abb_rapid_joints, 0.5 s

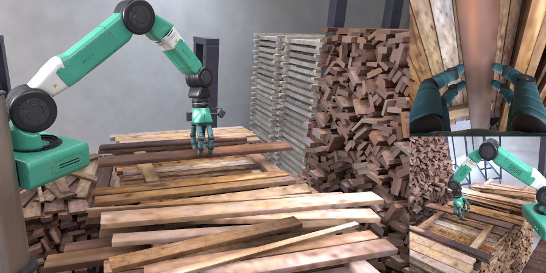R joints 27 47 91 -14 46 116, 509 -280 112, -12 -14 -98, -68 -71 18, 48, tips 18 -30 146, 18 34 147, -18 34 147, -18 -30 146. Torso joints 861. Camera -522 -881 542, 83 47 -31, 50 -86 2
MoveAbsJ [27.1,46.6,90.9,-14.2,46.1,116.5], vmax, fine, tool0;
g_MoveTo 48.1;
Set_thumb [18.4,-30.0,145.6];
Set_index [18.4,34.1,146.8];
Set_middle [-18.4,34.0,146.7];
Set_ring [-18.4,-29.9,145.7];
Set_torso [860.9];

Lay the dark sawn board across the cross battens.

MoveAbsJ [15.0,54.1,80.7,-15.9,53.2,130.1], vmax, fine, tool0;
g_MoveTo 33.6;
Set_thumb [18.4,-5.3,136.8];
Set_index [18.4,-6.4,130.3];
Set_middle [-18.4,-6.6,130.2];
Set_ring [-18.4,5.4,132.2];
